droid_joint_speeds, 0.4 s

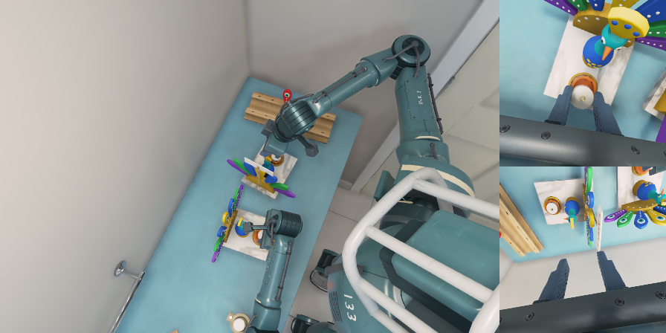R joints 97 71 -95 130 76 -79 58, 415 -264 280, 35 2 -94, -5 100 0, 43. L joints 33 -1 -74 98 15 -107 -92, 343 -67 76, 30 7 -95, 21 -98 -1, 32. Torso joints 488. Base. Camera 253 124 1163, 19 -32 -93, -91 -42 -4

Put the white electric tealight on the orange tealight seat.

[0.00, 0.00, 0.00, 0.00, 0.00, 0.00, 0.00, 0.61, 0.00, 0.01, 0.00, -0.09, 0.00, 0.09, -0.02, 0.76, 0.000, 0.000, 0.000, 0.000]
